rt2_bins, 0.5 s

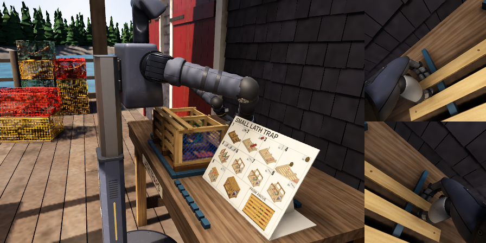R 596 -175 30, -5 0 -100, 100 -3 -5, 26, tips 15 26 125, 24 67 126, 7 67 125, -10 40 66, -21 39 60. L 605 102 29, -6 0 -100, -100 4 6, 26, tips 15 -27 124, 24 -67 125, 6 -68 125, -10 -40 66, -21 -39 59. Base. Camera -240 -1224 545, 36 89 -27, 93 -37 2

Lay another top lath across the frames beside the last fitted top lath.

0 128 128 128 128 128 128 238 130 142 124 127 121 126 127 122 126 128 128 126 128 128 126 128 128 128 128 128 128 233 129 122 127 128 131 128 128 130 128 128 127 128 128 128 128 128 128 128
